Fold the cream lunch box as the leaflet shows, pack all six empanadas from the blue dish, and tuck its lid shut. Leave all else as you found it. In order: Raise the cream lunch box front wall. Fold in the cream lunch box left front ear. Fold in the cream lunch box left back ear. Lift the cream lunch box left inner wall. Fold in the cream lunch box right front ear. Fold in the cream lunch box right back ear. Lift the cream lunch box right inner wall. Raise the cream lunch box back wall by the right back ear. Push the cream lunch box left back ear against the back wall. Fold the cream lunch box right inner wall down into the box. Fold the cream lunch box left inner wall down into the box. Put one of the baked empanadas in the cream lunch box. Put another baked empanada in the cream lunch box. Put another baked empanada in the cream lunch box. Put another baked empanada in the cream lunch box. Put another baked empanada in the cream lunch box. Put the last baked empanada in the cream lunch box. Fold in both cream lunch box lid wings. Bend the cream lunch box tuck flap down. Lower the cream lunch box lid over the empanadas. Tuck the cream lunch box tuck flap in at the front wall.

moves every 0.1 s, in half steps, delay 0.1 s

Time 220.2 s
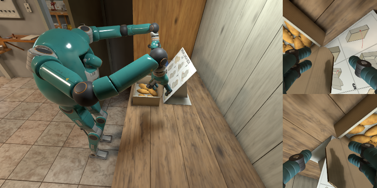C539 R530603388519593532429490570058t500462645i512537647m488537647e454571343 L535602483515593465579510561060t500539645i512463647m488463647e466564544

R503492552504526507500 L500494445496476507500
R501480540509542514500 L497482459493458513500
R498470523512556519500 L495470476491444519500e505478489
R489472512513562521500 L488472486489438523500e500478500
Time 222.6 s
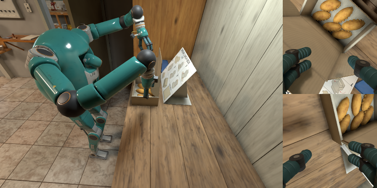C539 R516599381510591541538458583058t500462646i512537647m488537647e447573333 L509571456528593478440535572059t500538646i512463647m488462647e468541533

R515498495 L536448457497432509500
L541460454499432507500
L551476452499436507500
L561496456499450507500
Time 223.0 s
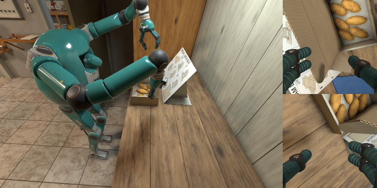C539 R520599379508591541548460578058t500462646i512537647m488537647e448572334 L519561445529596493408530527059t500538646i512463647m488462647e471533511

R501500501 L570510461499466504500
L567514467500474503500
L543508480500484500500
hold
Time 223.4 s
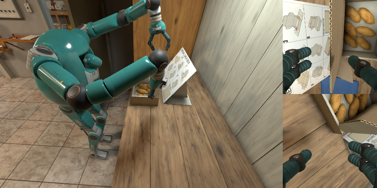C539 R520599380508591541548460578058t500462646i512537647m488537647e448572334 L531563438526597499404526507059t500538646i512463647m488462647e470533491

hold
hold
hold
hold
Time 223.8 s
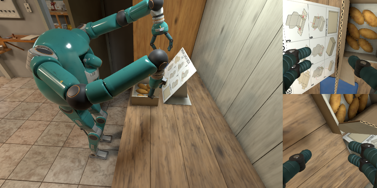C539 R520599380508591541548460578058t500462646i512537647m488537647e448572334 L532563438527596499404527506059t500538646i512463647m488462647e470533492

R501500499 L501502499
R503502497 L504504498
hold
hold
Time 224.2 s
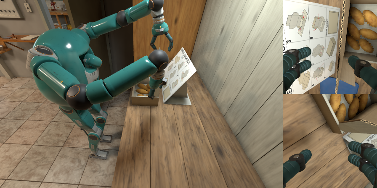C539 R520599379508591541548460578058t500462646i512537647m488537647e448572335 L532563437527596499404527507059t500538646i512463647m488462647e470533491

hold
L479524502
L461544504499500499500
L451538506e509514561
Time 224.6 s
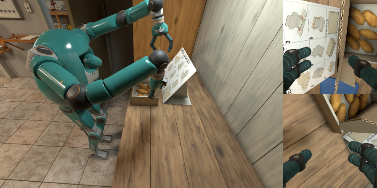C539 R520599379508591541548460578058t500462646i512537647m488537647e448572335 L528569438528596498404528507059t500538646i512463647m488462647e472536498

L445518506
L436510503
L431512503
L429512505500500500500
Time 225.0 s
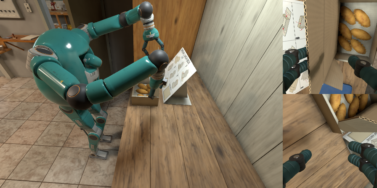C539 R520599379508591541548460578058t500462646i512537647m488537647e448572335 L516572439528596498404528506059t500538646i512462647m488462647e472537508

L431516503m500501500
L436522503500500500500
L443526502i500502500e498502520
L453530503501500499500
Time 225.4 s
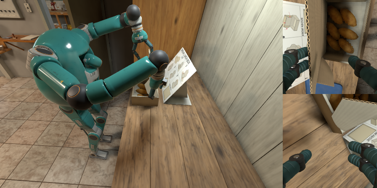C539 R520599379508591541548460578058t500462646i512537647m488537647e448572335 L502576440529596498405529506060t500538646i512461647m488462647e472538514

R497500500 L460538501500500497500
R492504500500500494500 L469548501500500497500m500503500
R483504500500500489500 L477556501500500497500i500504500m500504500
R479504502500500486500e468508464 L489560500500500497500i500505500m500504500
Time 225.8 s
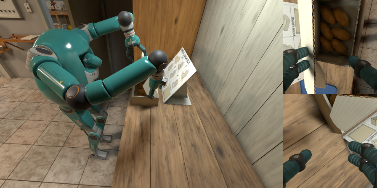C539 R518600379512590541546458578058t500462646i512537647m488537647e445573332 L493585440533594497406533506061t500538646i512461646m488461646e472541516

R479506502500500486500 L500560500500500497500m500504500
R479506502500500486500 L511556500500500497500
R482502502501500487500 L514540500501500499500m500504500
R487502502501500493500 L497494500502500504500i500504500
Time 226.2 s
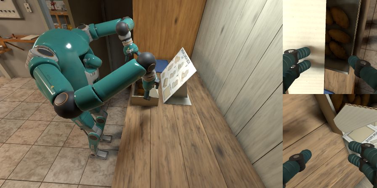C539 R514601380521589540542454578058t500462646i512537647m488537647e438575325 L494594440537593497407537506059t500538646i512462646m488463646e474546517

L480444501502502507500i500503500
L482420502500506506500
L490424513499512504500i500501500m500500501
L503450555497532500500m500498500e478484573
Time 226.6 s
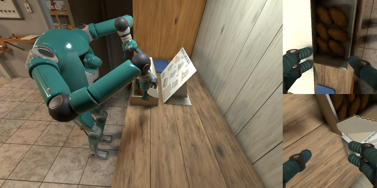C539 R513601380523588541541453578058t500462646i512537647m488537647e438575325 L491581441533594496406533510057t500538646i512465646m488465647e472540518

L514478601496550496500i500498500e461510631
L519494634496558493500e440530660
L521500641496560493500e423536658
L530514622496558493500e420538628
